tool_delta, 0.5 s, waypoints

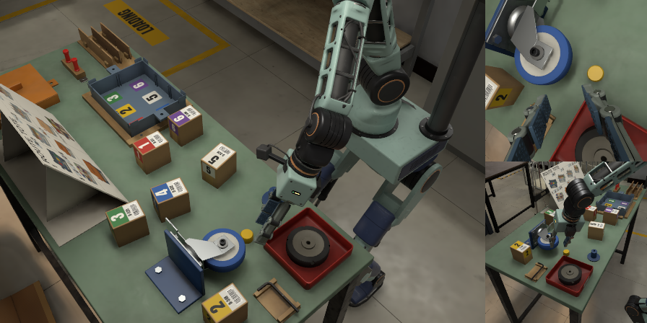R 52 912 623, -39 91 -15, 8 19 98, 48. Base. Camera 1025, 1 75 66, 100 -1 0

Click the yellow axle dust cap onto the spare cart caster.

R531541513491501465500
